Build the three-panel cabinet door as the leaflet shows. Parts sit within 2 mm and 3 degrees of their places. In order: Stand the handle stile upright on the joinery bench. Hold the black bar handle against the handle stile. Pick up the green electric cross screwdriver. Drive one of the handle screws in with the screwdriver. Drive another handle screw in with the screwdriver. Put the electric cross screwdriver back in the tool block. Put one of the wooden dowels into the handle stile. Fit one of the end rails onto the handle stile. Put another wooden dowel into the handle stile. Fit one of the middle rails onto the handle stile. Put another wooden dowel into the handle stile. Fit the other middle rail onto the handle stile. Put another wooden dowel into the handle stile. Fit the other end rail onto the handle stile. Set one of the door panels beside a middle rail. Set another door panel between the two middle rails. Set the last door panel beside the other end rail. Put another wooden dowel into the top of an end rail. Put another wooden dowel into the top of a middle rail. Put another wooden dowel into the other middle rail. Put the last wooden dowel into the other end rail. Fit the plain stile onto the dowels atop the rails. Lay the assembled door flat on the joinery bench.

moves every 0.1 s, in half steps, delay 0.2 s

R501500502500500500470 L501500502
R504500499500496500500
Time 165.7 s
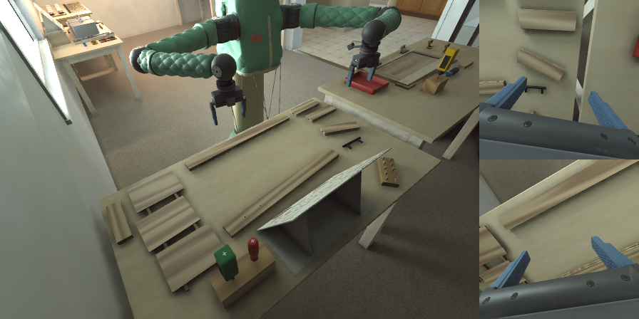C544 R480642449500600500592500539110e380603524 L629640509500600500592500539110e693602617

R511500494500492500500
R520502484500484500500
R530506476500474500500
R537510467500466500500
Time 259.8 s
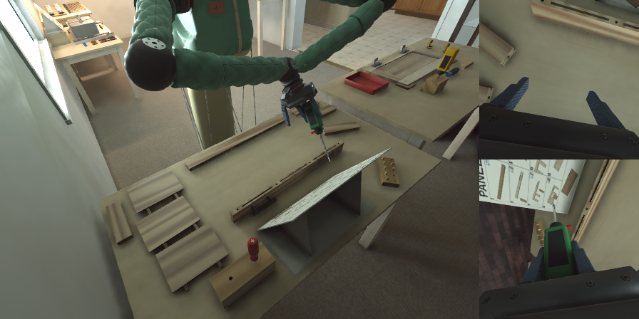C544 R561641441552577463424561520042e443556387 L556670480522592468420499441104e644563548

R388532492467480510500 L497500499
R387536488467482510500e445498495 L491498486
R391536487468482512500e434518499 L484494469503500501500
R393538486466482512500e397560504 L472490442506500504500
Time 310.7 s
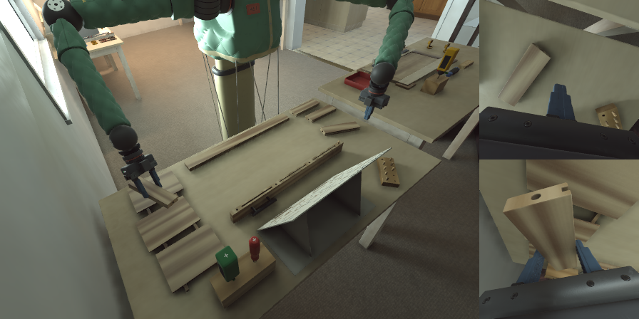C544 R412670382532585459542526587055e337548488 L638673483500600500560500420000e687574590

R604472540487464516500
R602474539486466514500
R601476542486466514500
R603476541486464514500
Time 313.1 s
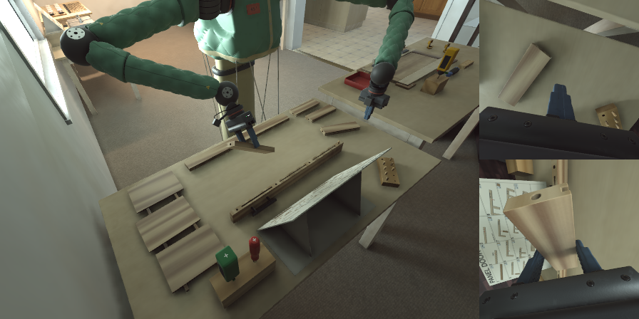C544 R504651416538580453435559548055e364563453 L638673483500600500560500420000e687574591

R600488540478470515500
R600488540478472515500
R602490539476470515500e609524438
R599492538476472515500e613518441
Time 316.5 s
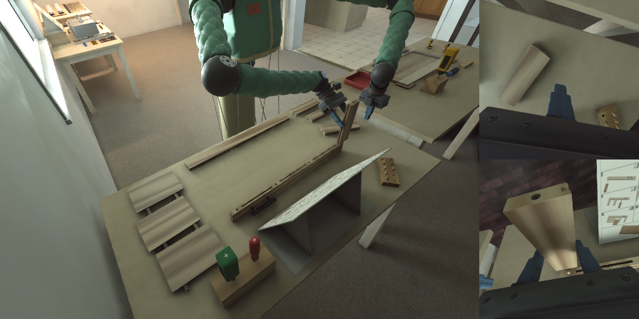C544 R602655451550554432420500440055e479581419 L638673483500600500560500420000e687574591

R487504511
R488506509
R490508508
R493510505499500498500
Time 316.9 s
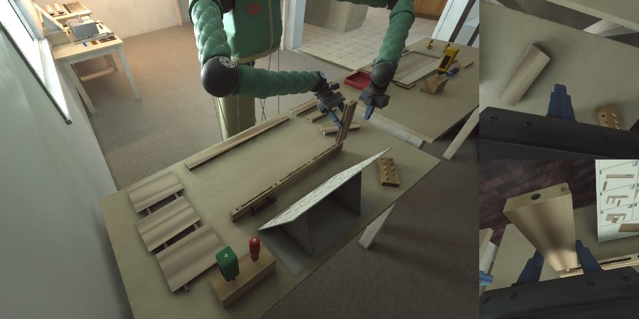C544 R600656452550554433420500440055e479581419 L638673483500600500560500420000e687574591

R497512503
R498514501
R498514501
R496510501
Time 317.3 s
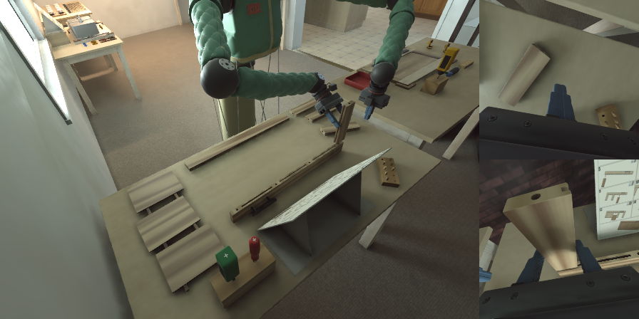C544 R599657453550554432420500440055e479583419 L638673483500600500560500420000e687574591

R496510501
hold
hold
hold
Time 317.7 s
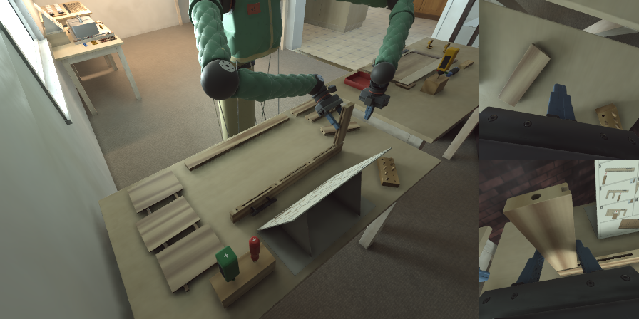C544 R599659453551553432420501440055e479584420 L638673483500600500560500420000e687574591

R498508501
R498512501
R498518501e507502502
R498522501
R498526501
R498530501
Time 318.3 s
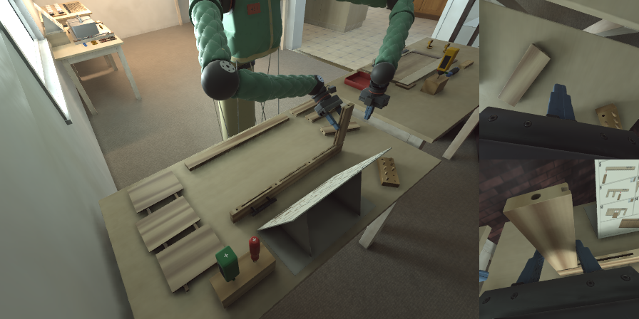C544 R599660453550553432420500441055e479584420 L638673483500600500560500420000e687574591

R498528501
R498526501
R498526501
hold
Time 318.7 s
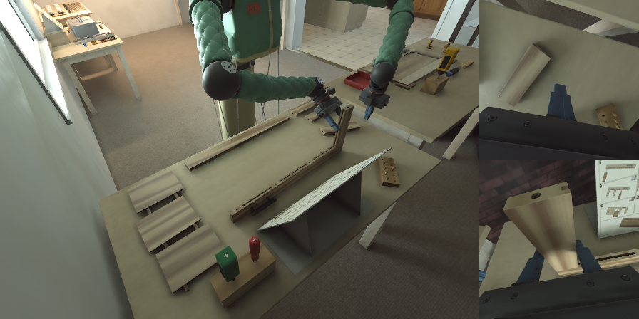C544 R599661453551552431420500441055e480585420 L638673483500600500560500420000e687574590

hold
R496522501
R496518501
R496514501
R497510503
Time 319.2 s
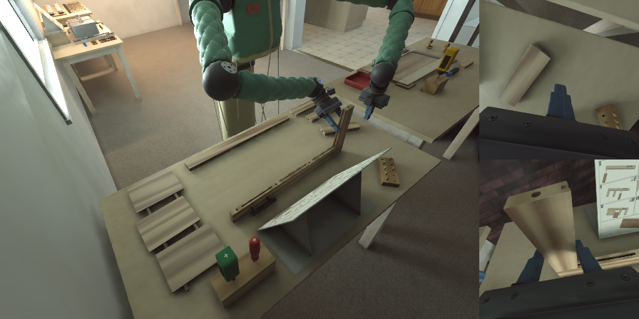C544 R599661453551551431420500441055e480586420 L638673483500600500560500420000e687574590

R497506503
R497504503
hold
hold
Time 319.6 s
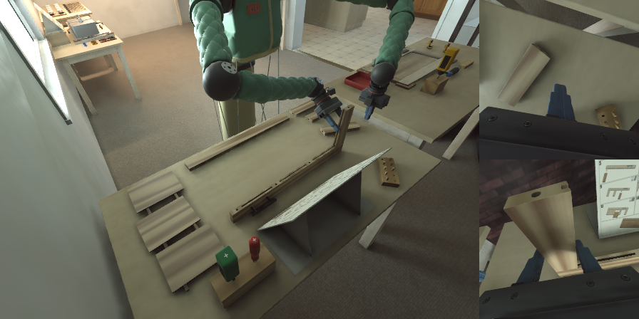C544 R599661453551552431420500441055e480585420 L638673483500600500560500420000e687574591

R498500501500500500500
hold
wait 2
R496500501500500500516
hold
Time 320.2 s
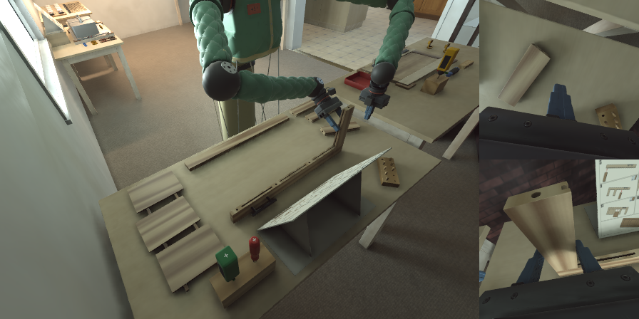C544 R599661453551553432420500441055e479585420 L638673483500600500560500420000e687574591

hold
hold
R497500503
R493498511501500502500
R486490520
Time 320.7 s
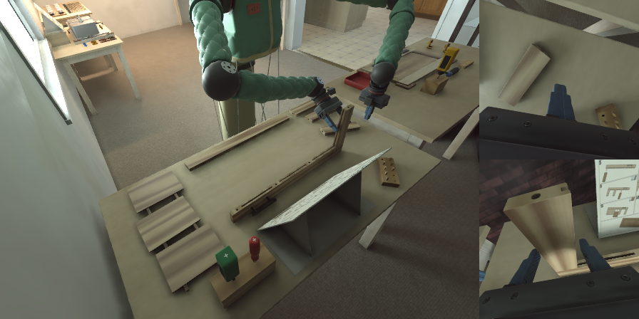C544 R599661453551553432420500441071e479585420 L638673483500600500560500420000e687574591

R476480532
R470472539
R468468542499500498500
R471470538
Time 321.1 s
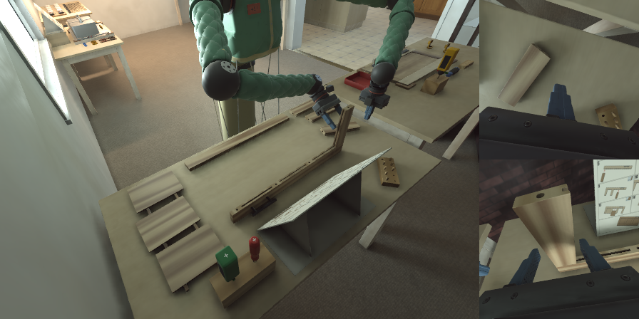C544 R597659457550553432420500441071e479585420 L638673483500600500560500420000e687574591

R476480528
R484488519
R492496507
hold
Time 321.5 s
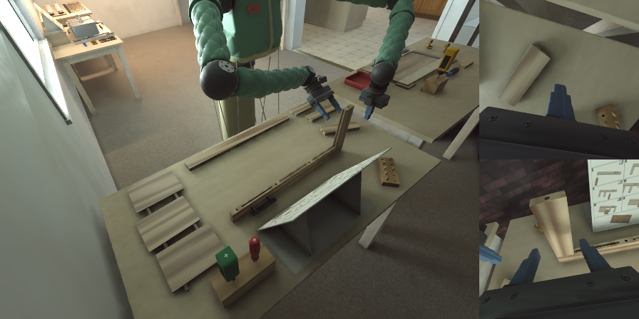C544 R591653464551553432420500440071e478584420 L638673483500600500560500420000e687574591

hold
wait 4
R505490502503502503460 L507494508
R511474502507506508460 L518488515
R513446501516508513460e517460494 L535486525
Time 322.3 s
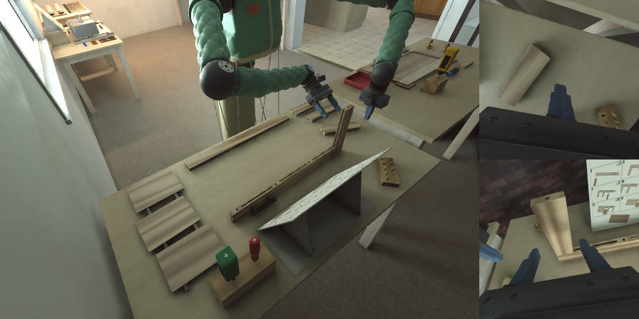C544 R591652465551553432420500441071e478584420 L638673483500600500560500420000e687574591

R508424499521510518462e512444491 L542490532
R498404490524512519500 L538494529
R490402478527514520500 L528498519
R490414457527514520500 L514502510
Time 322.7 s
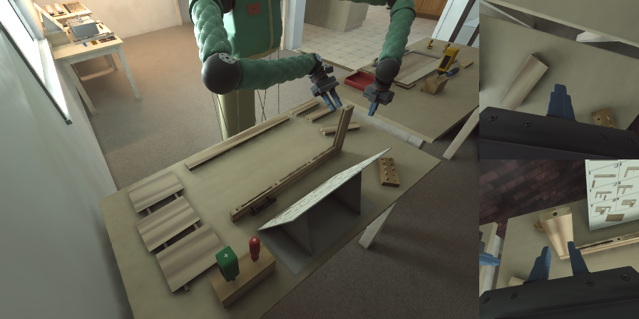C544 R593642465542563435417499445027e480577419 L644671488500600500560500420000e689572597

R499436439527514520500
R514478429526512518500 L498502501
R530514419527512516500
R542552423526512514500
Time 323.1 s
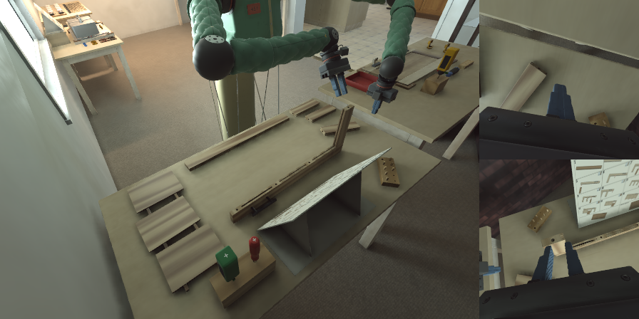C544 R592625457526579445412496452022e476565416 L648670490500600500560500420000e689572601

R547570436526512512500
R553582448525512510500
R558586455525512510500
R559590463526512507500e561550520
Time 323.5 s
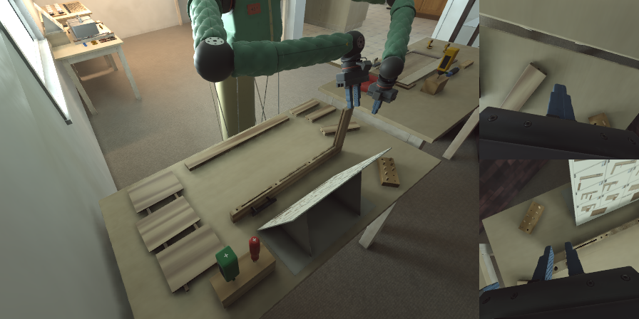C544 R601632442513591460409495459022e478569417 L649671490500600500560500420000e689572601

R561592469525512506500
R565592474525512506500
R569594479527510505500
R571590484524510502500
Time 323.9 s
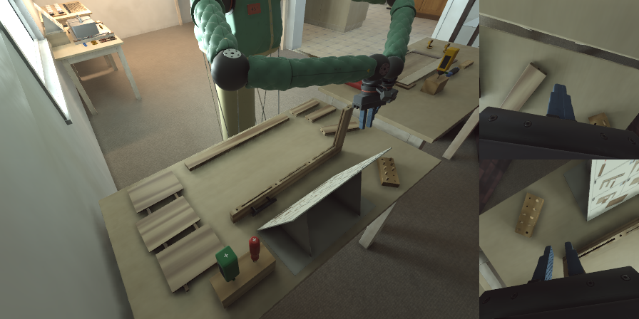C544 R613650433504597477406496467022e489578421 L649670490500600500560500420000e689572601

R570588487522510501500
R571586491515508501500
R567580492510504498500e585544552
R550560496
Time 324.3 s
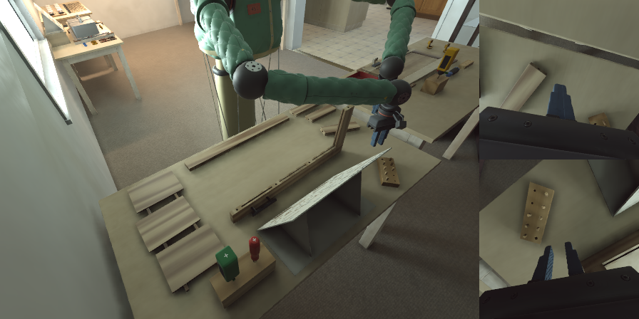C544 R628669429499600495404498474022e504591428 L649671490500600500560500420000e689572601

R533540498
R515520501
hold
hold
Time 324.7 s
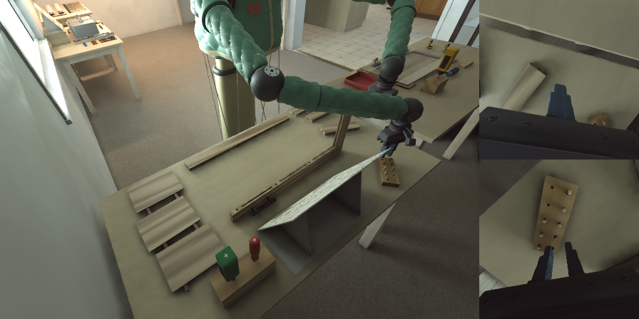C544 R639682428500600501403500476022e517597436 L649671490500600500560500420000e689572601

R498500501500500500500
hold
hold
hold
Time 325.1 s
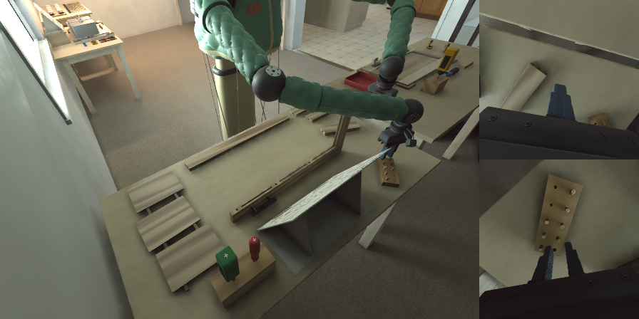C544 R640683427500600500403500475022e518598437 L648670490500600500560500420000e689572601

hold
L496498500
R496498501 L495498498
hold
hold
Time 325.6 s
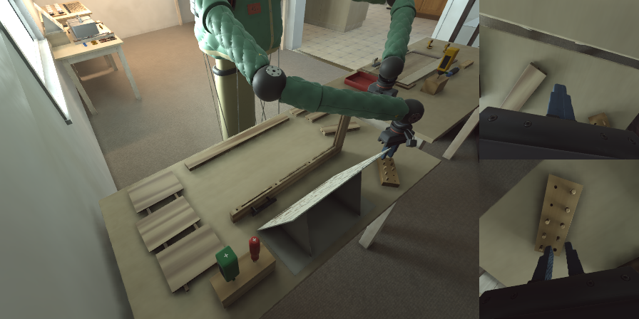C544 R640683428500600500403500475022e518598437 L648670490500600500560500420000e689572601

hold
R497506499
R497512499
R499522498
R500530500
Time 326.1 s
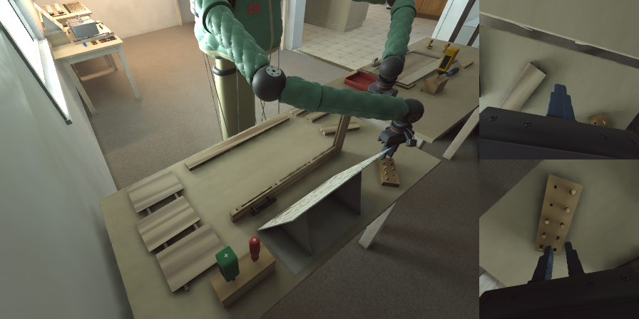C544 R640683427500600500403500475022e518598437 L648670490500600500560500420000e689572601

R500534500
R497532499
R497524497
R497518499
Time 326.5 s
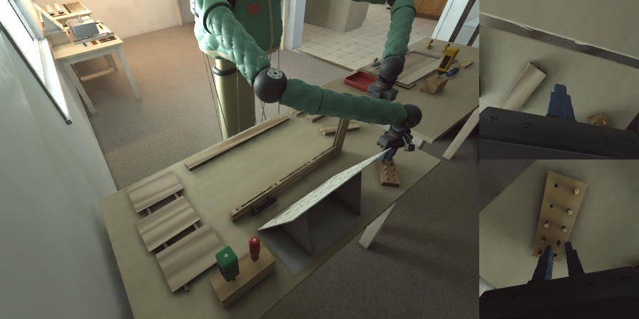C544 R640688427500600500403500475022e519601439 L648670490500600500560500420000e689572601

R497508499
hold
R498500501
hold
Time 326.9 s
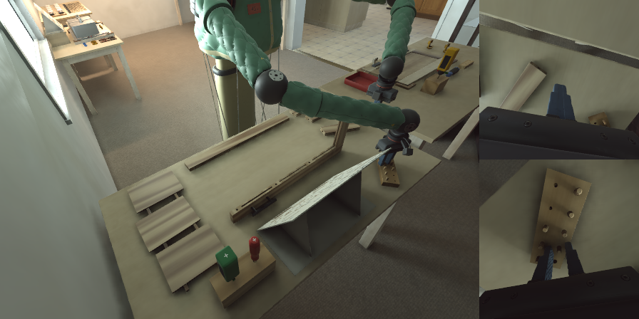C544 R640692427500600500403500475022e520603440 L648670490500600500560500420000e689572601

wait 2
R496500501499500498478 L488500502499504503540
L478498504499506509540
R498500501500500500500 L462498508495512517540
R497498499 L448500511493516522540
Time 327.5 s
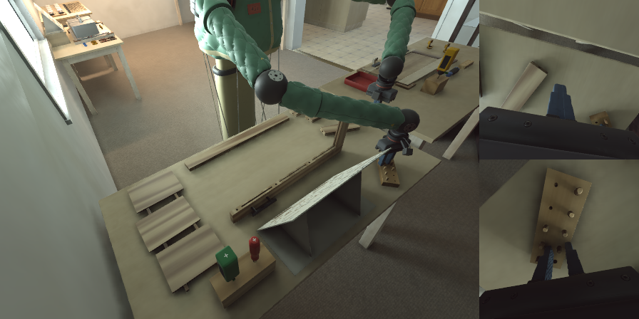C544 R640692427500600500403500475022e520603440 L647670490498600500559501419000e689572601

R498490501 L439506514492520524540
R496480500 L432510512491522527540
R487462500500506500500e491480486 L432516512490524529540e498524511
R472448500500512500500e476474475 L434520512487524528540
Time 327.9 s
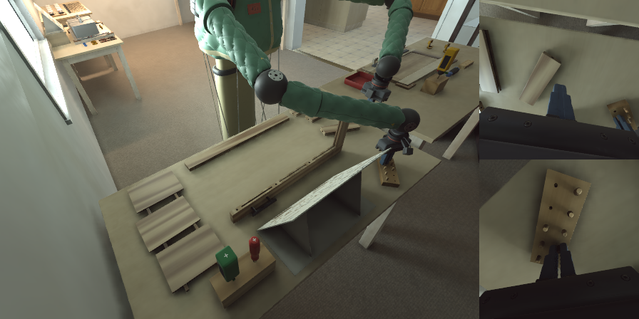C544 R641691427500600500403500475006e519603440 L637670492483598496548505412008e689574604

R451436499500522500500e453474464 L438524510487522528531
R432434500500530500500e432476459 L438530512487520528500
R419440500502536499500e421480459 L444530510484520527500
R410444499503538501500 L450530510486518525500
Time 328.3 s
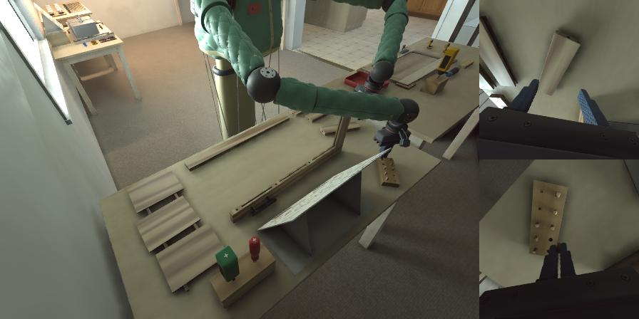C544 R634680427500600499401500486006e513598434 L624675494463592493532505405071e689580608

R406448499503538501500 L464524507489514517500
R402450500501540502500 L476516505492508512500
R402456500500540500500 L486508503
R400462501500540500500
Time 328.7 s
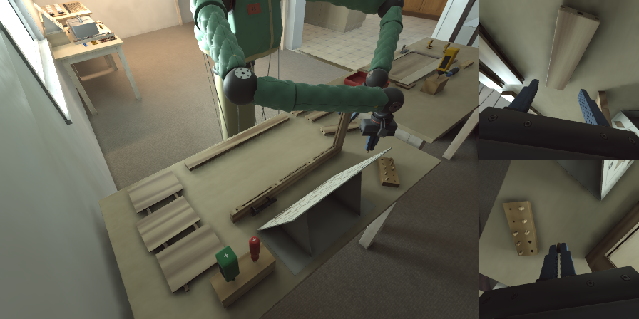C544 R616668426500600500401500513006e494593426 L616680496448585490520501402071e687587610

R397470500503538501500e406488482
R395476498503538501500
R393484499501540502500
R393494499501540502500
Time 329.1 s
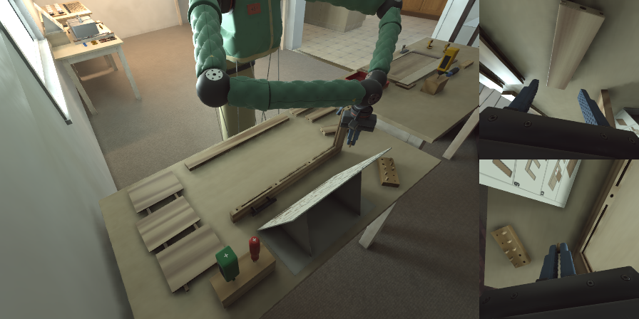C544 R596661426500600500408500540006e473591421 L615681496447584489520500402071e687589611

R397510500500538500500 L498500501
R399526499500540500500
R415546501500536500500e427514510
R432560500503532501500
